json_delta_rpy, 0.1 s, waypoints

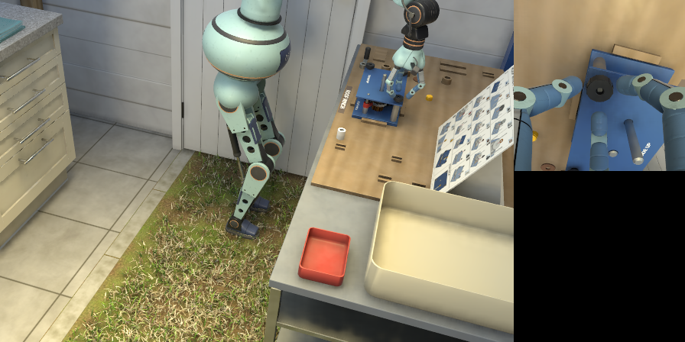R 522 -340 967, -1 0 -100, -96 28 1, 39, tips 0 -28 147, 24 14 147, -24 13 147. Base. Camera 460 -1946 1755, -18 79 -59, 96 27 8

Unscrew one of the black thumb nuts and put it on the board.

{"arm": {"position": {"x": 0.0, "y": 0.0, "z": -18.0}, "rotation": {"roll": 0.2, "pitch": -0.2, "yaw": 0.4}, "grip": 0.28, "thumb": {"thumb_x": 0.0, "thumb_y": 0.1, "thumb_z": -0.1}, "index": {"index_x": 0.1, "index_y": 0.0, "index_z": 0.0}, "middle": {"middle_x": -0.1, "middle_y": 0.0, "middle_z": -0.1}}, "base": {"forward": 0.2, "left": 0.0, "turn_left": 0.0}}
